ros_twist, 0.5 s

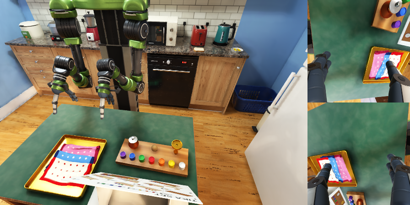R 453 -136 977, 17 0 -99, -98 14 -17, 126, tips 0 -75 145, 12 74 146, -12 74 146. L 452 114 978, 17 0 -98, 98 7 17, 126, tips 0 75 145, 12 -74 146, -12 -74 146. Base. Camera 1037 466 1534, -77 -11 -63, -14 99 0

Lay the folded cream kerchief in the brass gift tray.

right_twist: {linear: {x: 0.000, y: 0.000, z: 0.000}, angular: {x: 0.00, y: 0.00, z: 0.00}}
right_gripper: {position: 0.126}
right_thumb: {thumb_x: 0.000, thumb_y: 0.000, thumb_z: 0.000}
right_index: {index_x: 0.000, index_y: 0.000, index_z: 0.000}
right_middle: {middle_x: 0.000, middle_y: 0.000, middle_z: 0.000}
left_twist: {linear: {x: 0.000, y: 0.000, z: 0.000}, angular: {x: 0.00, y: 0.00, z: 0.00}}
left_gripper: {position: 0.126}
left_thumb: {thumb_x: 0.000, thumb_y: 0.000, thumb_z: 0.000}
left_index: {index_x: 0.000, index_y: 0.000, index_z: 0.000}
left_middle: {middle_x: 0.000, middle_y: 0.000, middle_z: 0.000}
cmd_vel: {linear: {x: 0.000, y: 0.000}, angular: {z: 0.000}}
